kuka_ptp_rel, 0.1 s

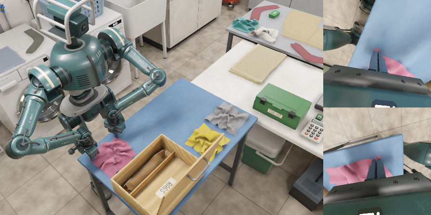R joints 73 56 -121 130 50 -64 -2, 257 -212 814, 0 1 -100, -100 3 0, 3. L joints 70 7 -115 111 61 -73 39, 245 -23 815, 0 -1 -100, 96 28 0, 2. Torso joints 455. Base. Camera 1142 -591 2084, -48 51 -72, 75 66 -4

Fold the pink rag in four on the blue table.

R: PTP_REL {A1 1.10, A2 0.33, A3 0.63, A4 1.30, A5 1.31, A6 -1.18, A7 -0.05}
R: GRIP(4.7)
L: PTP_REL {A1 1.22, A2 1.04, A3 0.86, A4 1.87, A5 1.12, A6 -0.43, A7 -0.96}
L: GRIP(3.0)
